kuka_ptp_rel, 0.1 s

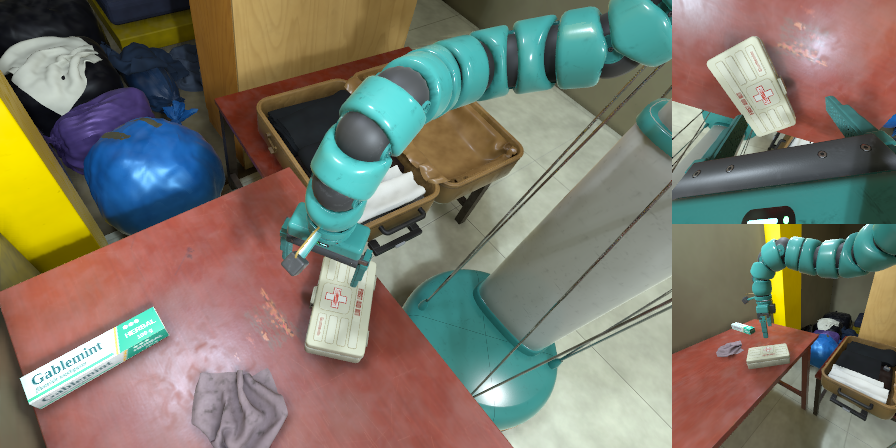R joints -18 6 29 22 57 -35 -18, 580 -245 875, 0 -1 -100, 56 -83 0, 110. Torso joints 838. Camera 812 -13 1480, -41 -39 -82, -81 58 13

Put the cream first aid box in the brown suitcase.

PTP_REL {A1 -2.45, A2 -0.21, A3 -0.82, A4 -0.37, A5 -1.81, A6 0.52, A7 -1.28}
